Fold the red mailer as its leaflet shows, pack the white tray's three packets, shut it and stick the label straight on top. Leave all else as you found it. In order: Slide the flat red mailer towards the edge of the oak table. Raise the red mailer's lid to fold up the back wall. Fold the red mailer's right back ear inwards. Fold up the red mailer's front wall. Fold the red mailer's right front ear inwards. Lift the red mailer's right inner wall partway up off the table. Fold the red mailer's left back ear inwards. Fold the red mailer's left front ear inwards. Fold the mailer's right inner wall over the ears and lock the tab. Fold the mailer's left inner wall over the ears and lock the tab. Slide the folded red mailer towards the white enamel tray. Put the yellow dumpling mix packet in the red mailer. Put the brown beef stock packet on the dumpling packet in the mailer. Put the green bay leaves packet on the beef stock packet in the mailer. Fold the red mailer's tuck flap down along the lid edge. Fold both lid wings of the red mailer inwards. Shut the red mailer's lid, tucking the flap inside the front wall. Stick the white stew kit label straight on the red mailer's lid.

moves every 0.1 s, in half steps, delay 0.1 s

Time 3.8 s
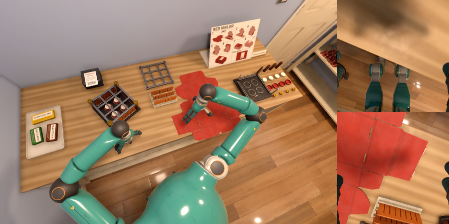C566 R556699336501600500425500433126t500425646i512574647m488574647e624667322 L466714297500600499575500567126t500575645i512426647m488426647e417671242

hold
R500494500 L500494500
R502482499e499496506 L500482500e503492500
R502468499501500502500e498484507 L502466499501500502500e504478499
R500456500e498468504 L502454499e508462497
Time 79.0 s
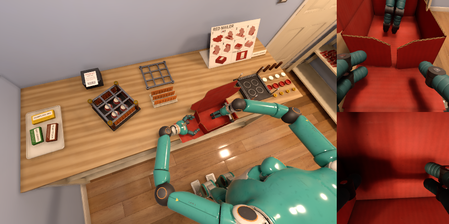C566 R609741352493598516408500460081t500450646i512548646m488549647e687684329 L567732332583542536540501408067t500543646i512458646m488459647e514694236

L549510521
L547506522
Ri500502501 L535502516
L482494493e488488491
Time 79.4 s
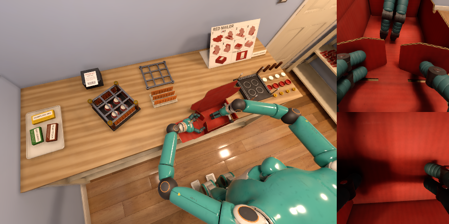C566 R609741352491598516408498460081t500450646i512548646m488549647e688684329 L577733336583542536539500408068t500543646i512458646m488458647e517696241

Ri500502502 L433490471501500504500t500495499i500505500m500505500
Ri500502502 L421488462507506515500
L439488463515514529500t500495500i500505500m500505500
Ri500503502 L459490469523520543500t500499500i500501500m500501500
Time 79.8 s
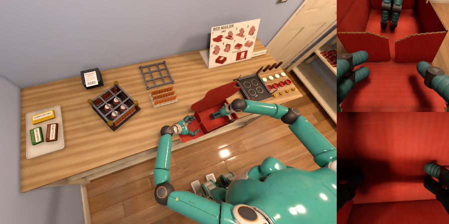C566 R609741352491598516408498460081t500450646i512547646m488549647e688684329 L562731328580550535534510407059t500539645i512462646m488463647e511690234

Ri500504502 L473492471524522552500t500485498i500511499m500511499
L478492474526524553500t500497500i500503500m500503500
L481492475527524555500t500489498i500509499m500509499
R503516500 L481494472527524555500t500505501i500498500m500497500e481444472
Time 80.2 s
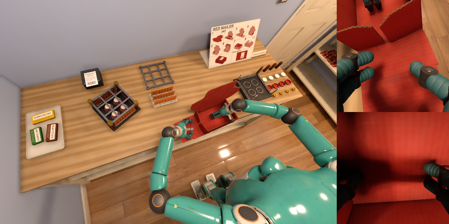C566 R609741352491598515408498460081t500450646i512547647m488549647e688684329 L557729322561571535507539408045t500531645i512468646m488469646e507679228

Ri500505501 L481494472527524555500
L481494475528524554500
Rt500500499 L481494475527524552500
Ri500506501 L481496472526524553500
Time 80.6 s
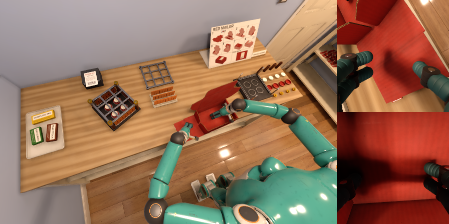C566 R609741352491598515408498460081t500450646i512548647m488549647e688684329 L552728316536583543472554421052t500535645i512466646m488466646e504668221

L481498472527524555500
L481498472527524555500
Rt500498500i500507501 L481498472527524555500
L479496473527524555500
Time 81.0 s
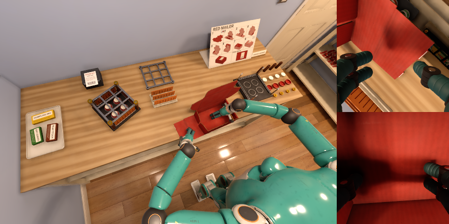C566 R609741352491598515408498460079t500452645i512547647m488549647e688684329 L548728310513582555441551438052t500535645i512466646m488466646e503664215

Rt500497500i500508500 L479498473527524555500
L479498473527524555500
L478500471528522557500
Ri500508501 L474504469528520557500
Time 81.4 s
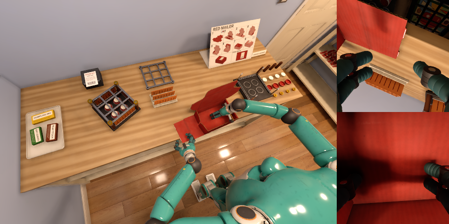C566 R609741352491598515408498460081t500450646i512548646m488549647e688684329 L543727304492570571414531460052t500535645i512466646m488466646e503662207

Ri500509501 L470514465526514553500
L463540458516496543500
L459556456509480531500
L472538473503482518500
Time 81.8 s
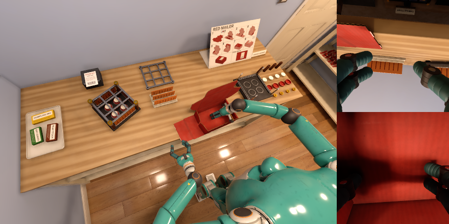C566 R609741352491598516408498460081t500450646i512548646m488549647e688684329 L535733295473552581406504466052t500535645i512466646m488466646e504668199

Ri500510501
hold
hold
hold
Ri500511500
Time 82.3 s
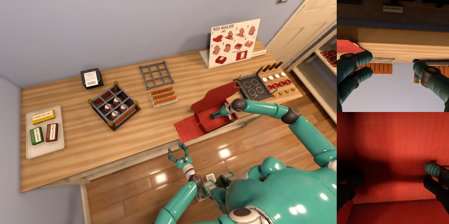C566 R609741352491598515408498460081t500450646i512548647m488549647e688684329 L533735293466550579408500460052t500535645i512466646m488466646e505675197

Rt500498499 Le504510492
Le510526477
Rt500497499i500512500 Le515538466
L500502500e519544463
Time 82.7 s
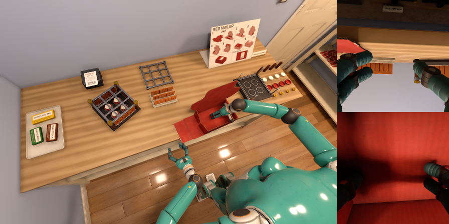C566 R609741352491598516408498460080t500451645i512548646m488549647e688684329 L533735293466550579408500460052t500535645i512466646m488466646e507679193

Le524550462
Ri500513500 L500500503e528554461
Rt500497500 Le534558462
Le540562460
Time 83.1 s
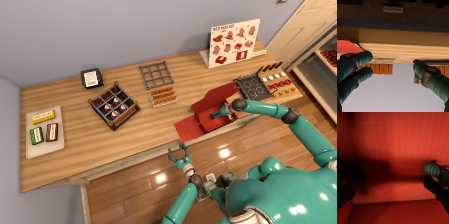C566 R609741352491598515408498460081t500450645i512548646m488549647e688684329 L533735293466550579408500460052t500535645i512466646m488466646e513691185

Rt500497500i500514500 Le545564463
L500504500e550564467
Le555564470
Ri500514500 Le561564474
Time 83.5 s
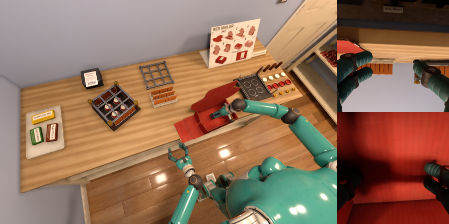C566 R609741352491598516408498460082t500449646i512548646m488549647e688684329 L533736293466550579408500460052t500535645i512466646m488466646e524705177

Le565564480
Le567562486
Rt500498499i500515500 Le571560491
Le575558496
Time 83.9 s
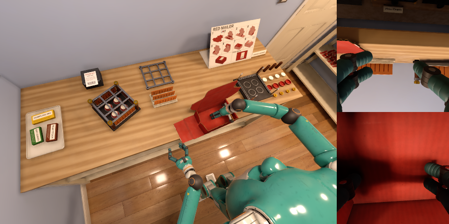C566 R609741352491598516408498460082t500450646i512548646m488549647e688684329 L533736293466550579408500460052t500535645i512466646m488466646e539718174

Rt500498499 L498500501e578554503
Le582550508
Le573542513
hold
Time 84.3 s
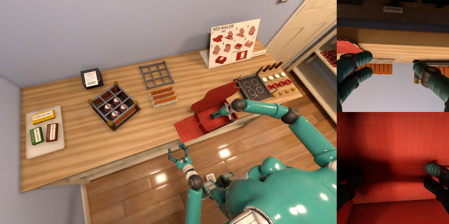C566 R609741352491598516408498460082t500450645i512550647m488549647e688684329 L533735293466550580408500460052t500535645i512466646m488466646e552727175

Le512508503
hold
hold
Ri500512499
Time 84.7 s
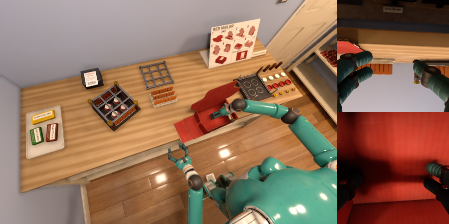C566 R609741352491598516408498460082t500450645i512550647m488549647e688684330 L533735293466550580408500460052t500535645i512466646m488466646e557730176

L502516503
Ri500511499 L504546505504500502500
L508570507508500504500
Ri500510500 L510576507508500504500
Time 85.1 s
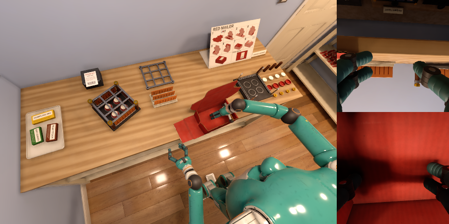C566 R609741352491598516408498460083t500450645i512551646m488549647e688684330 L533744294465547581408500460052t500535645i512466646m488466646e563731174

Rt500497500 L520562513507498502500
Ri500509500 L538532526
L545496536502508499500e519516528
Ri500508500 L534462535501522494500
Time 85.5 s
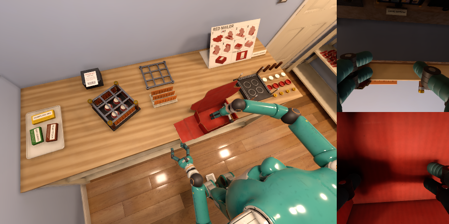C566 R609741352491598516408498460084t500449646i512551646m488549647e688684330 L541751299466543583408501462052t500535645i512466646m488466646e572735177

L522440529503534488500
Ri500507501 L515428526503544478500
Rt500499499 L517428525501546469500
Ri500506501 L521438524497540457500
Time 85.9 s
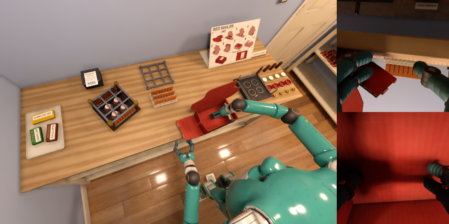C566 R609741352491598516408498460084t500449646i512551646m488549647e688684329 L546737304499544590402516491052t500535645i512466646m488466646e541723179

L527452525491534449500m500500501e380408537
Rt500499500i500506501 L526460528486530448500e404416548
L526468531478526449500e425430563
Ri500505501 L525476533471522449500e449456574
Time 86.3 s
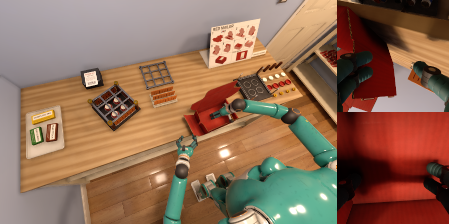C566 R609741352491598516408498460083t500450645i512551647m488549647e688684329 L552728309532547583412547508052t500535645i512466646m488466647e523708185

L528482539464520452500m500499500
L530484545457518457500
Ri500504501 L529486551455516464500
L529490558454514470500
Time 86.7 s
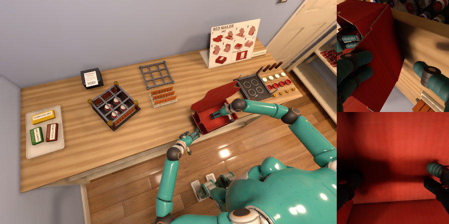C566 R609741352491598516408498460083t500450645i512551647m488549647e688684329 L559724317560552561434575501052t500535645i512466646m488466647e514702204

Ri500503501 L530492563453512475500
L530492565454510480500
L523494553465508487500i500499501
Rt500500499i500502501 L511498527484504495500m500498500
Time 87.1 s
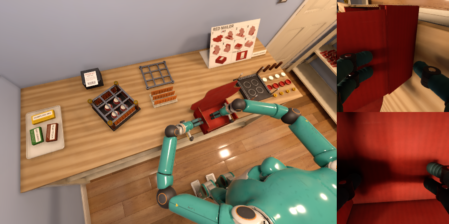C566 R609741352491598516408498460083t500449645i512551647m488549647e688684329 L567722330575557534447582478052t500535646i512466646m488466647e517699236

L503500508m500498499
Ri500502500
Rt500499500i500502500 Lm500499500
Ri500501501 Li500499500m500501500
Ri500501501
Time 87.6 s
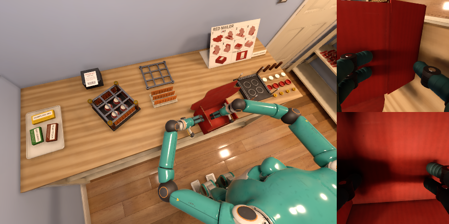C566 R609741352491598516408498460082t500450645i512550646m488549647e688684329 L567722331575557533448582477053t500535646i512466647m488465646e517699238

Rt500499501 L500504500
Ri500500501
hold
hold
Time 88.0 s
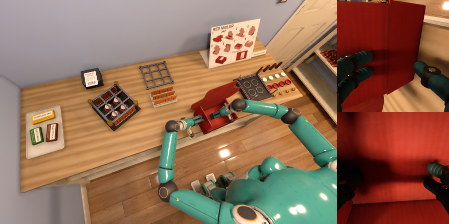C566 R609741352491598516408498460083t500450646i512551646m488549647e688684329 L567723331575557533448582477053t500535646i512466647m488465646e517699237

Ri500499502 L520502513494500512500
Ri500498502 L537502522488500524500
L541500524487500530500
Rt500501500 L536502520484500532500i500497500
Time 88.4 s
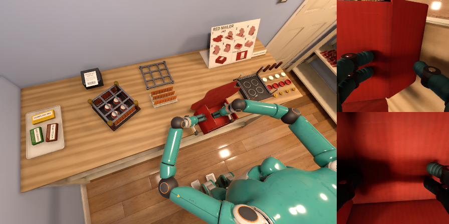C566 R609741352491598516408498460084t500449646i512551647m488549647e688684329 L573723334566570529436572472051t500535646i512469646m488467646e518694245

Ri500498501 L531504517483500533500m500499501
Ri500497501 L525506513484500535500i500495501
Rt500501499 L520506510485500537500i500495501
L516506508484498535500t500497500i500502500m500502500
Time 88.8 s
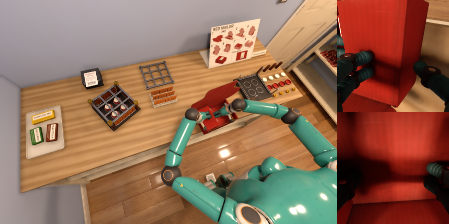C566 R609741352491598516408498460083t500450646i512551646m488549647e688684329 L578724336545587520420549466053t500535646i512464647m488467646e521686257

Ri500496501 L513508507484498535500t500495499i500504499m500504499
L512510509484500535500t500487497i500511498m500509498
L510512507484500535500t500481495i500515497m500514497
L509514508483500533500t500501501i500502501m500501501
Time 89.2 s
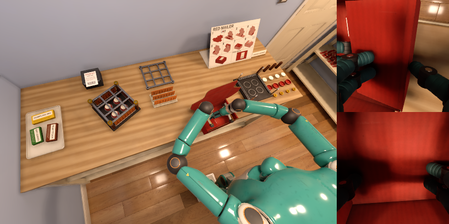C566 R609741352491598515408498460082t500450645i512550646m488549647e688684329 L579726337520598509411522461036t500526644i512473645m488473645e528680269

Ri500496501 L508516507484500532500t500501501
L508520507486500528500t500497500i500499501m500499501
Rt500500501i500496502 L500520503492500516500t500490497i500505499m500505499
Ri500495502 L497518500t500487496i500508498m500508498
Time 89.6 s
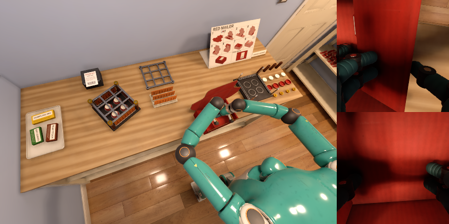C566 R609741352491598515408498460082t500451645i512550646m488549647e688684329 L580729338500600500408500460037t500528644i512473646m488473646e536677276

Rt500499501 L494522499t500489497i500506498m500506498
Rt500499500 L497526500t500488498i500508499m500509499
Ri500495501 L500532500t500489498i500508499m500508499
L502540503t500488497i500508499m500508499
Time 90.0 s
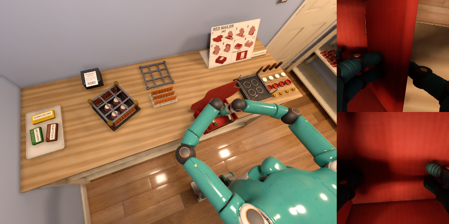C566 R609741352491598516408498460082t500450646i512550647m488549647e688684329 L578733337499600500409500460023t500521643i512480644m488481644e536679275

L505544504t500486496i500507499m500507499
L507540502500500500500t500485496i500506499m500507499
L506530501498500504500t500484495i500506499m500507499e508504504
L502524499495502506500t500483494
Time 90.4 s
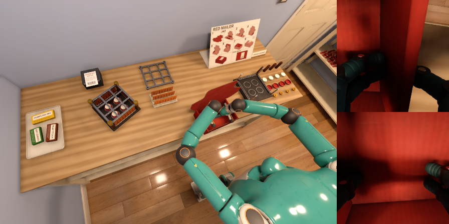C566 R609741352491598516408498460082t500450646i512549647m488549647e688684329 L578738337497600500409498459022t500521644i512482644m488482644e537680276

Ri500495501 L502520499494502505500t500482494i500509498m500509498
L500520497497500500500t500481493m500510497
L498518497503500488500t500480492i500510497
Ri500494501 L494514495507500480500
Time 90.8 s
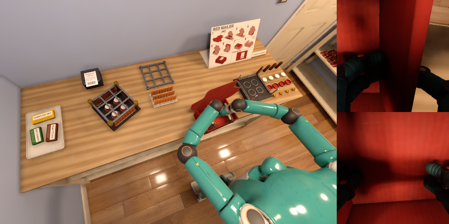C566 R609741352491598516408498460082t500450646i512550647m488549647e688684329 L578738337496600500409497460021t500521644i512482644m488483644e538679277

L491512494509500476500t500479492i500511497m500512497
L494508495511502474500i500513496m500513496
L495506496511502474500i500515495m500516495
L496506498509500476500i500517493m500518493
